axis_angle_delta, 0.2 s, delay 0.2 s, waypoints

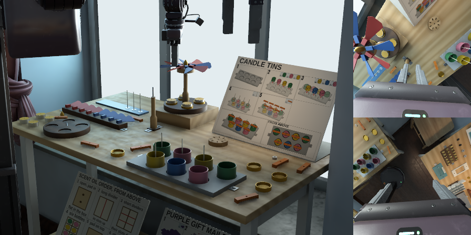R 393 -472 495, 0 0 -100, 0 -100 0, 110. L 523 325 264, 0 0 -100, -39 -92 0, 20. Base. Camera -74 -1450 665, 31 90 -31, 95 -32 0

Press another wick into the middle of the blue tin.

right position: 0.0 0.0 0.0; rotation: -0.77 -0.64 0.03 0.1
left position: -0.9 9.8 1.0; rotation: -0.06 -0.20 -0.98 0.3
base: 0.0 0.0 0.0
